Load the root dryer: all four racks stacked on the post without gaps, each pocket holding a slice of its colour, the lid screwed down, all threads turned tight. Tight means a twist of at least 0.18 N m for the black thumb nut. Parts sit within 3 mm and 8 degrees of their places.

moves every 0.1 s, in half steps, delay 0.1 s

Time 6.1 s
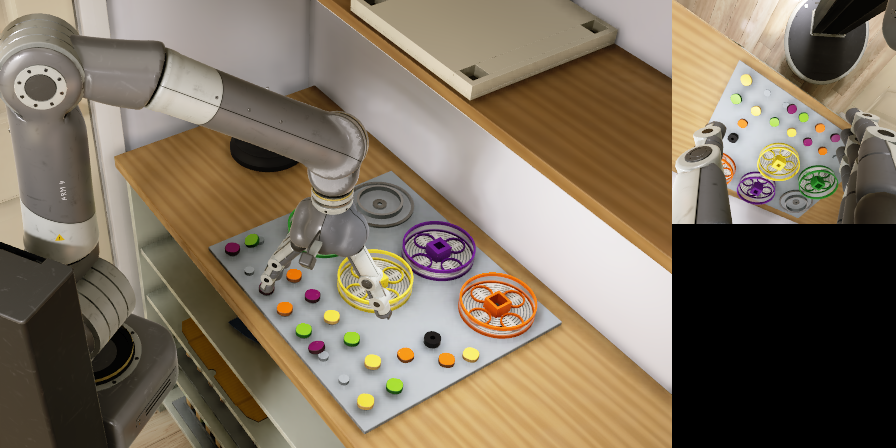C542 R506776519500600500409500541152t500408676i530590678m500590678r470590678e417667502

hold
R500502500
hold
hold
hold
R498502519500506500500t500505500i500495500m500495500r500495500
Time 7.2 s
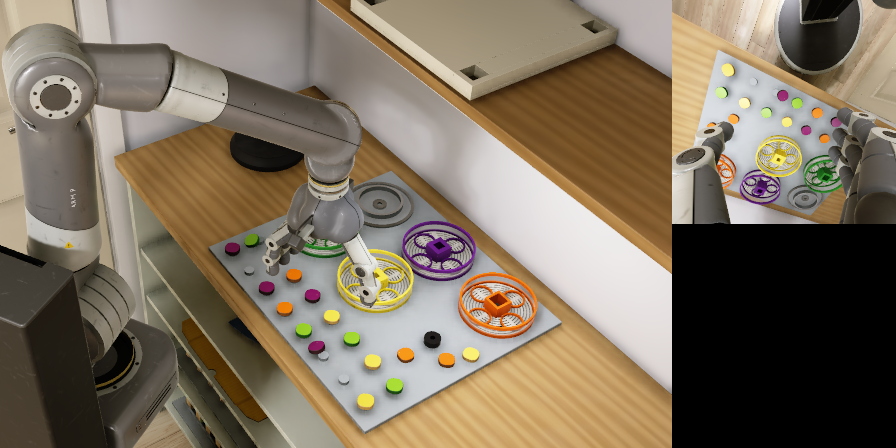C542 R504779533500600500417500556134t500420676i530577678m500577678r470577678e420670501

R489516604503534500500t500506500i500488500m500488500r500488500
R489516604503536500500t500507500i500487500m500487500r500487500
R490516603501536498500t500507500i500488500m500488500r500488500
R490516603501536498500t500508499i500488500m500488500r500488500e581518509
R489516604503536500500t500509499i500488500m500488500r500488500
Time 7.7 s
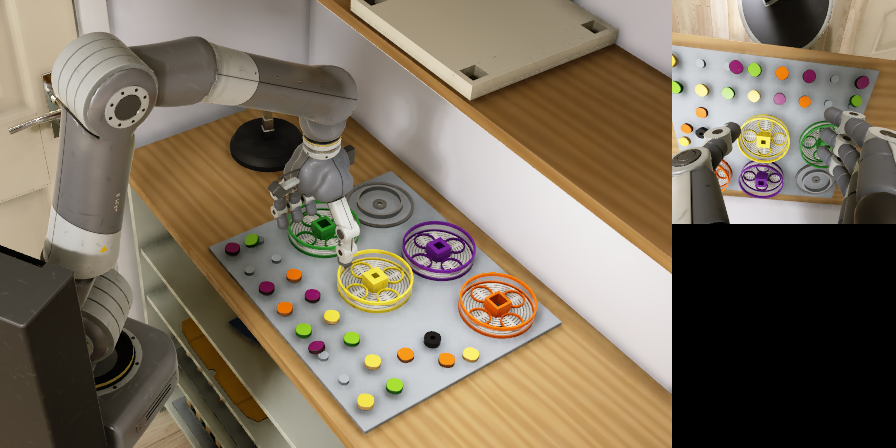C542 R502783559500600499438501579109t500428676i530561678m500561678r470561678e438672501

R492516604503534500500t500510500i500488500m500488500r500488500
R491516606502534501500t500510500i500495500m500495500r500495500
R489516604502536501500t500511500i500495500m500495500r500495500
R490516603501536498500t500511500i500496500m500496500r500496500
R490516603501534498500t500510500
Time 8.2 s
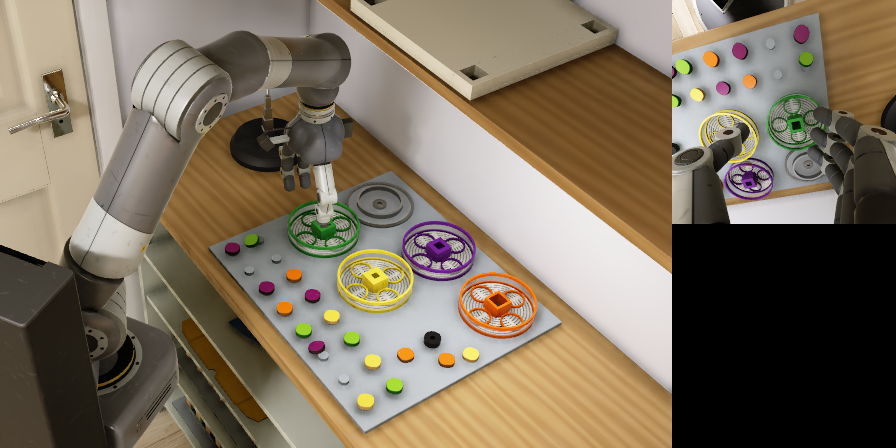C542 R499788592499600499472501596081t500442676i530546678m500546678r470546678e458680511

R489516604501534498500t500502500i500498500m500498500r500498500
R490516603503536500500t500512499i500492499m500492499r500492499
R492516604503536500500t500505500i500499500m500499500r500499500
R492516604501536498500t500505500e517552578
R491516606501536498500e510556580
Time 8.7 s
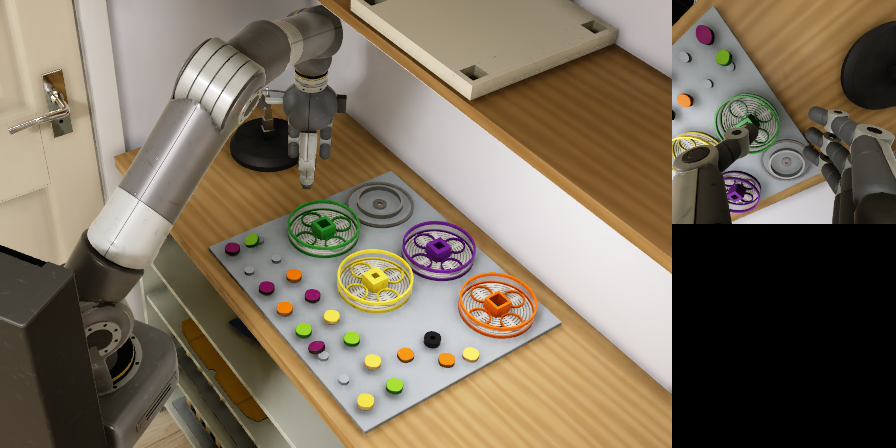C542 R496792621499600499506501600062t500454676i530539678m500539678r470539678e467692532

R490514603501534498500e501558581
R491514601501534498500
R492514597503532500500
R493512575503524500500
R497506548502516497500
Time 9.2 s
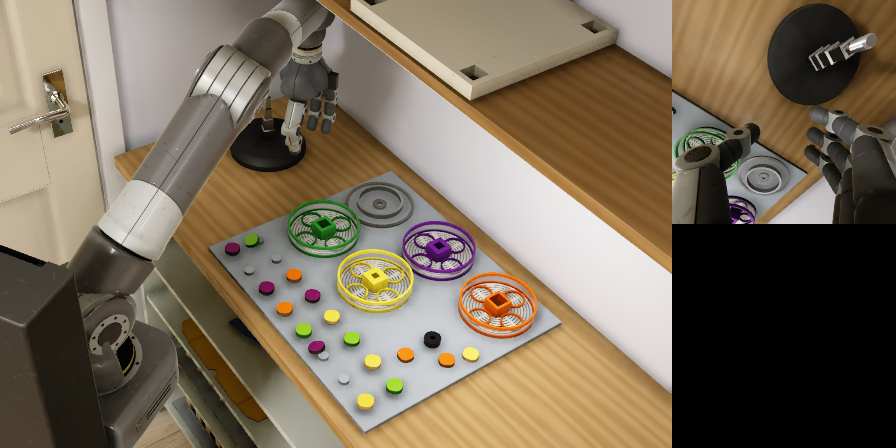C542 R494796650499600499539501592063t500455676i530542678m500542678r470542678e467710557

R500502523502510497500
hold
hold
R500498500
hold
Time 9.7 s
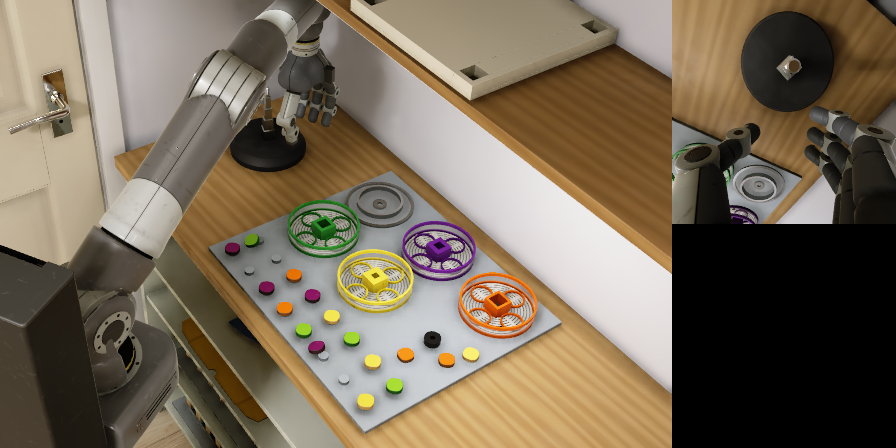C542 R493797656501600500546500589063t500455676i530542678m500542678r470542678e465715562

R495502504
R487506508
R476512512
R467518518500498500500
R459522522
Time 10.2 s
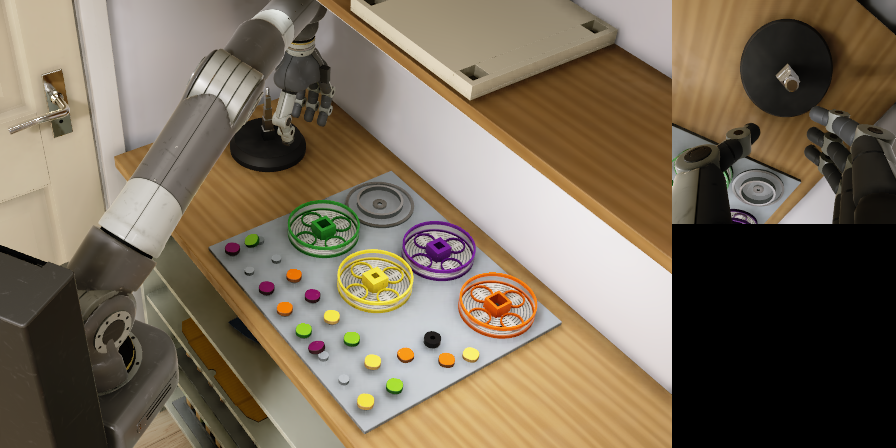C542 R490799658501600500546500589063t500455676i530542678m500542678r470542678e464716564

R453524522
R450520507
R451516486
R460508463502498501500
R468502446e509452454
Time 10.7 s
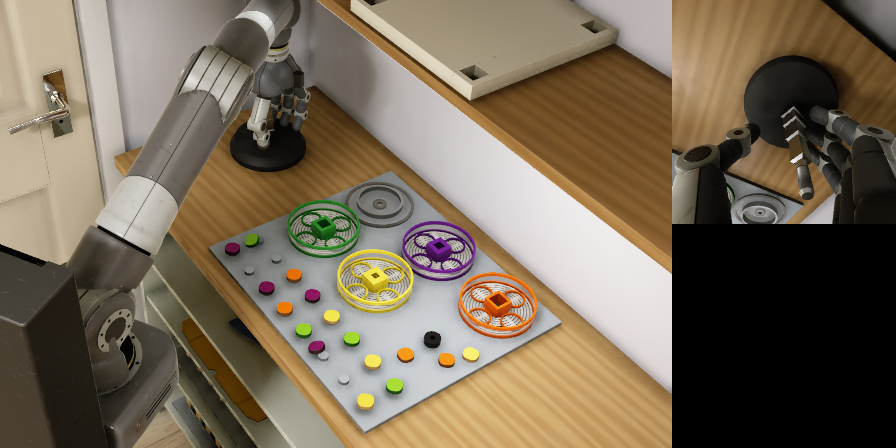C542 R479804661501600500546500589063t500455676i530542678m500542678r470542678e460715565

R470498440
R466502432i500491499
R462504424i500482499m500485499
R462504421i500475499m500477499
R461504423i500471498m500473498
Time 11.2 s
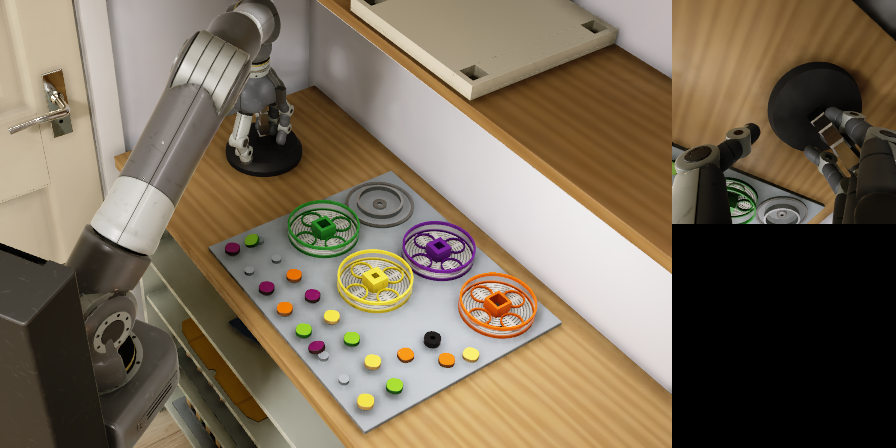C542 R471804649502600502545497589082t500455676i530562678m500561678r470542678e460701552

R461504426i500468498m500470498
R461502423i500466497m500468497
R461502423i500465496m500467496e490468457
R461504426i500466495m500467495e490470460
R463504427i500469494m500470494e483472462
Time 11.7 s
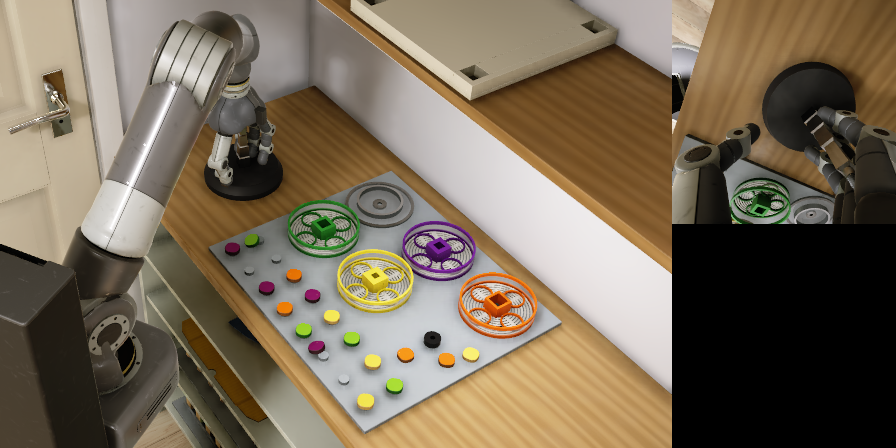C542 R461804630501600502546497589071t500455676i530550679m500550679r470542678e456690540

R465502434i500472494m500473495e484476468
R471502443i500474494m500475495
R477502458
R483502470i500481495
R487502478i500484496m500484496
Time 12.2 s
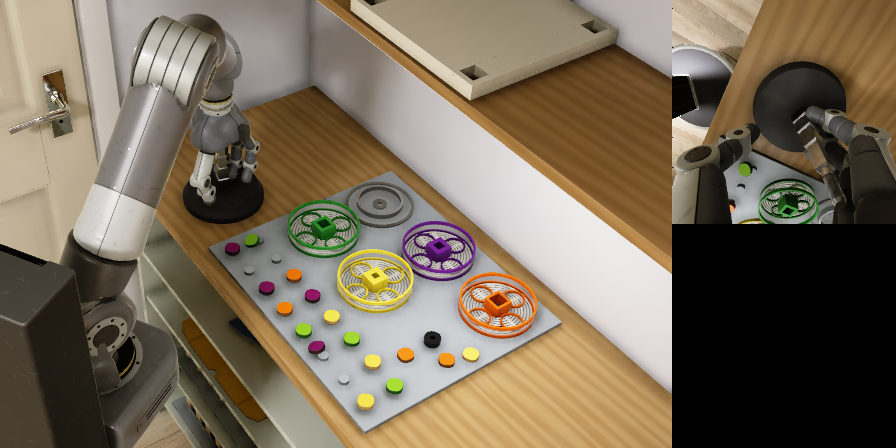C542 R455805618501600502545498589058t500455676i530536677m500537677r470542678e451683531

Ri500485496m500486496
Ri500486497m500487497
Ri500488497m500489497
Ri500492498m500492498
R498498499i500496499m500496499
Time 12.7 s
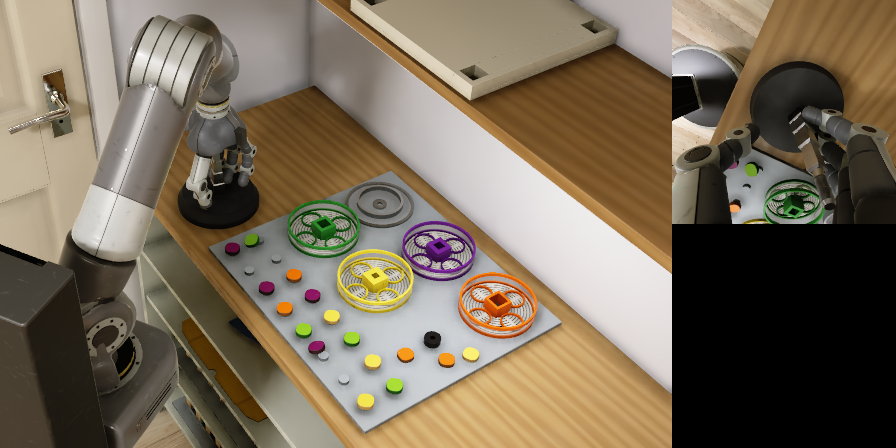C542 R454805615500600501545499589053t500455676i530531676m500532676r470542678e451682530

R504492508i500498500m500498500
R508478519i500501500m500501500
R510452523i500504501m500503501
R510430517i500510502m500510502
R506416509i500511502m500510502
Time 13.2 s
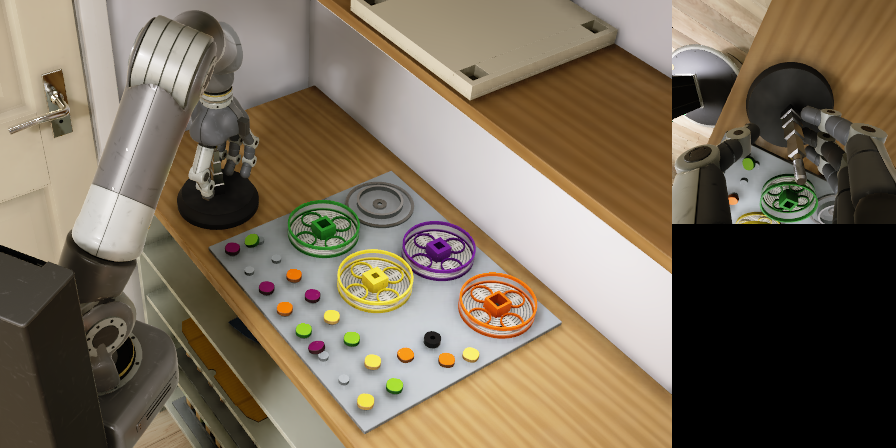C542 R455799618500600500545500589053t500455676i530531676m500532676r470542678e451683531

R500412503m500508501
R500416500
R500426500i500502500m500502500
R502446501
R502466501m500501500
